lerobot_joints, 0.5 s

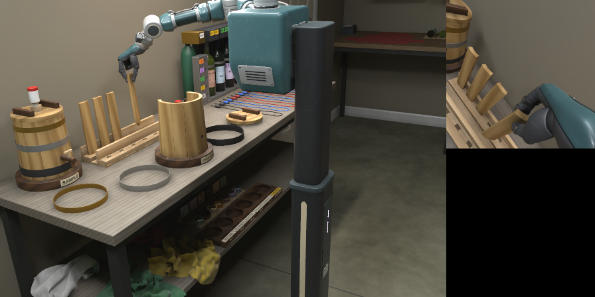R joints 99 37 -109 76 84 -44 27, 705 -134 268, 2 0 -100, 95 32 2, 6, tips 14 34 125, 24 55 126, 6 56 125, -9 41 57, -21 41 52. Torso joints 841. Base. Camera -526 1221 676, 48 -79 -37, -86 -50 -4
{"j1.pos": 99.2, "j2.pos": 37.0, "j3.pos": -108.5, "j4.pos": 76.5, "j5.pos": 83.6, "j6.pos": -43.8, "j7.pos": 26.8, "grip.pos": 7, "thumb_x.pos": 14.2, "thumb_y.pos": 33.7, "thumb_z.pos": 124.6, "index_x.pos": 24.2, "index_y.pos": 54.5, "index_z.pos": 126.5, "middle_x.pos": 6.1, "middle_y.pos": 55.8, "middle_z.pos": 125.5, "ring_x.pos": -9.4, "ring_y.pos": 41.3, "ring_z.pos": 57.4, "little_x.pos": -21.4, "little_y.pos": 40.9, "little_z.pos": 52.4, "t1.pos": 840.6, "forward.pos": 0.0, "left.pos": 0.0, "turn_left.pos": 0.0}

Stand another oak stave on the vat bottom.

{"j1.pos": 93.8, "j2.pos": 48.8, "j3.pos": -98.7, "j4.pos": 86.0, "j5.pos": 107.5, "j6.pos": -49.0, "j7.pos": -24.6, "grip.pos": 0, "thumb_x.pos": 16.8, "thumb_y.pos": 51.3, "thumb_z.pos": 118.7, "index_x.pos": 22.0, "index_y.pos": 44.6, "index_z.pos": 122.8, "middle_x.pos": 5.6, "middle_y.pos": 48.6, "middle_z.pos": 122.0, "ring_x.pos": -10.0, "ring_y.pos": 41.7, "ring_z.pos": 56.5, "little_x.pos": -21.4, "little_y.pos": 41.8, "little_z.pos": 50.8, "t1.pos": 841.0, "forward.pos": -0.2, "left.pos": 0.1, "turn_left.pos": 0.0}
